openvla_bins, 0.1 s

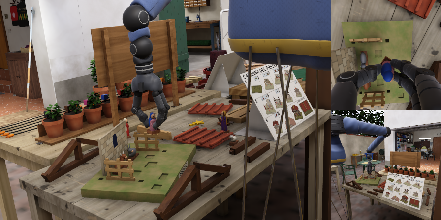R -48 42 1323, 12 96 26, 92 -1 -40, 15, tips 0 -18 176, 15 19 178, -15 19 178. Base. Camera 554, -9 -96 -26

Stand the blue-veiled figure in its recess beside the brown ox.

120 138 116 127 109 123 0 128 128 128 128 128 128 128 128 128 128 128 128
